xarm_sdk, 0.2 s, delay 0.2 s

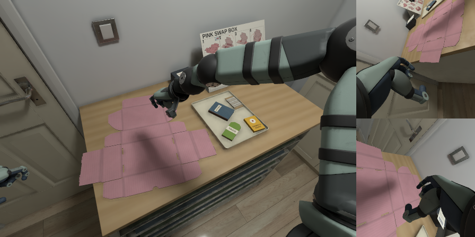R 544 -70 196, 2 4 -100, 80 59 4, 32, tips 13 9 93, 13 70 94, 5 37 62, -8 34 55. L 402 368 149, 1 -4 -100, -80 60 -3, 32, tips 13 -9 92, 13 -70 93, 5 -37 62, -8 -34 56. Base. Head -14 49. Camera 130 -18 636, 64 -16 -75, -25 -97 0
right.set_servo_cartesian([543.9, -70.3, 195.6, 177.7, -0.9, 126.4])
right.set_gripper_position(338)
right.move_thumb(13.1, 8.7, 92.5)
right.move_index(13.2, 70.1, 93.5)
right.move_middle(5.4, 36.8, 62.4)
right.move_ring(-8.3, 33.5, 55.3)
left.set_servo_cartesian([401.9, 368.2, 149.5, -178.1, -1.2, -126.7])
left.set_gripper_position(335)
left.move_thumb(13.1, -8.9, 92.5)
left.move_index(13.2, -69.9, 93.5)
left.move_middle(5.4, -36.7, 62.4)
left.move_ring(-8.4, -34.1, 55.8)
base.move(0.0, 0.0, 0.0)
head.move(-14.3, 48.7)

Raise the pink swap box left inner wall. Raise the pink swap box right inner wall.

right.set_servo_cartesian([527.8, -135.6, 144.3, 176.4, -1.2, 143.3])
right.set_gripper_position(309)
right.move_thumb(12.6, 9.7, 91.0)
right.move_index(12.5, 69.0, 91.4)
right.move_middle(5.2, 36.8, 62.4)
right.move_ring(-8.3, 33.7, 55.3)
left.set_servo_cartesian([439.2, 324.3, 116.4, -176.8, -1.1, -144.2])
left.set_gripper_position(315)
left.move_thumb(13.1, -9.5, 91.0)
left.move_index(12.5, -69.3, 91.4)
left.move_middle(5.2, -36.7, 62.4)
left.move_ring(-8.4, -34.0, 54.8)
base.move(0.1, 0.0, 0.0)
head.move(-14.2, 48.7)
